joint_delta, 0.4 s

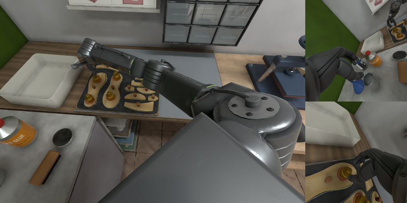R joints 60 15 -52 54 29 -63 37, 711 -150 93, 0 0 -100, 100 -8 0, 36, tips 13 15 105, 20 64 106, 6 63 105, -8 34 56, -18 33 50. L joints 37 122 -49 140 58 -14 49, 400 340 282, 33 -9 -94, -91 24 -34, 30, tips 13 -18 105, 20 -61 106, 6 -61 106, -8 -34 55, -18 -33 50. Torso joints 842. Base. Head -40 56. Camera 108 -44 600, 43 -36 -83, -64 -77 0

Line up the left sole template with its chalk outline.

R500629478828538337598501t500499500i500499500m500500500l500500500 L501501500501501500500501t500500500i500499500l500500500 E501500
